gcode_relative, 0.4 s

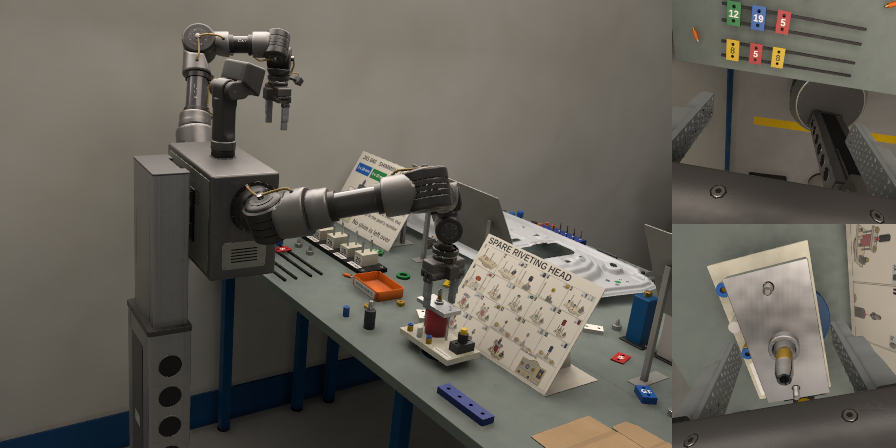R 541 -340 135, 0 0 -100, 100 7 0, 75. L 389 420 462, 0 0 -100, 0 -100 0, 110. Base. Camera -649 -1840 961, 47 82 -32, 88 -47 7

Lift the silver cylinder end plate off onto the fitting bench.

T1 G91 G1 X0.1 Y-0.1 Z-3.1
